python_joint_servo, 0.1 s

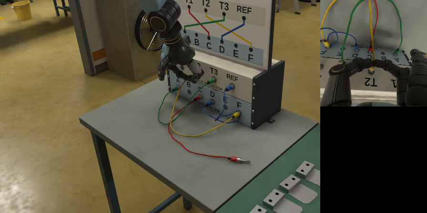R joints 1 73 -5 84 -114 -11 11, 861 -40 136, 32 8 -94, -23 97 0, 0, tips 0 -14 158, 30 106 171, 0 9 160, -30 106 171. Torso joints 936. Camera 190 -979 735, 43 74 -52, 83 -55 -10
arm.servo_j([0.020, 1.274, -0.096, 1.458, -1.987, -0.199, 0.187])
arm.gripper.move(0.000)
arm.move_thumb(0.000, -0.014, 0.158)
arm.move_index(0.030, 0.106, 0.171)
arm.move_middle(0.000, 0.009, 0.160)
arm.move_ring(-0.030, 0.106, 0.171)
torso.move(0.936)

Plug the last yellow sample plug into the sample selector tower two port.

arm.servo_j([-0.003, 1.283, -0.128, 1.434, -1.993, -0.227, 0.219])
arm.move_thumb(0.000, -0.011, 0.156)
arm.move_index(0.030, 0.101, 0.173)
arm.move_middle(0.000, 0.003, 0.157)
arm.move_ring(-0.030, 0.103, 0.172)
